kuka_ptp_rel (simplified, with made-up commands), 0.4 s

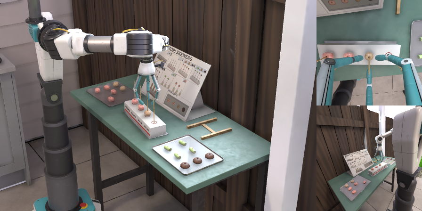R joints 107 54 -120 116 -88 71 -4, 413 -196 133, 0 0 -100, -45 -89 0, 38, tips 0 -26 200, 22 13 199, -22 13 200. Torso joints 472. Base. Camera -357 -2137 1156, 35 82 -45, 92 -40 -1

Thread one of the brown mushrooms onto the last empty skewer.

PTP_REL {A1 7.67, A2 7.51, A3 1.73, A4 -1.70, A5 5.60, A6 8.56, A7 -9.52}
GRIP(49.6)
SET_thumb({thumb_x 0.0, thumb_y -6.0, thumb_z 0.0})
SET_index({index_x 4.9, index_y 3.0, index_z 0.0})
SET_middle({middle_x -4.6, middle_y 2.3, middle_z 0.1})
